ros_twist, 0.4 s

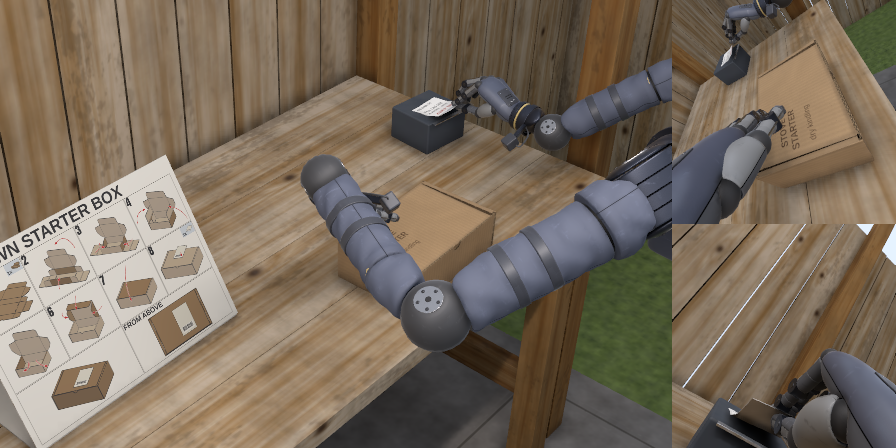R 748 -201 116, 85 7 -53, 53 -1 85, 0, tips 14 42 123, 21 50 125, 4 52 125, -12 45 120, -27 49 109. L 520 324 123, -1 2 -100, -37 93 2, 30, tips 56 -104 75, 27 -144 96, 5 -153 101, -18 -145 97, -40 -121 88. Base. Camera -476 1336 1180, 59 -57 -58, -69 -72 1

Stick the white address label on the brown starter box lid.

right_twist: {linear: {x: -0.077, y: 0.092, z: 0.126}, angular: {x: 0.00, y: 0.00, z: 0.05}}
right_gripper: {position: 0.000}
right_thumb: {thumb_x: 0.002, thumb_y: -0.002, thumb_z: 0.001}
right_index: {index_x: 0.000, index_y: 0.000, index_z: 0.000}
right_middle: {middle_x: -0.002, middle_y: -0.005, middle_z: -0.001}
right_ring: {ring_x: 0.000, ring_y: -0.001, ring_z: 0.001}
right_little: {little_x: 0.000, little_y: 0.000, little_z: 0.000}
left_twist: {linear: {x: 0.000, y: 0.000, z: 0.000}, angular: {x: 0.00, y: 0.00, z: 0.00}}
left_gripper: {position: 0.030}
left_thumb: {thumb_x: 0.000, thumb_y: 0.000, thumb_z: 0.000}
left_index: {index_x: 0.000, index_y: 0.000, index_z: 0.000}
left_middle: {middle_x: 0.000, middle_y: 0.000, middle_z: 0.000}
left_ring: {ring_x: 0.000, ring_y: 0.000, ring_z: 0.000}
left_little: {little_x: 0.000, little_y: 0.000, little_z: 0.000}
cmd_vel: {linear: {x: 0.000, y: 0.000}, angular: {z: 0.000}}
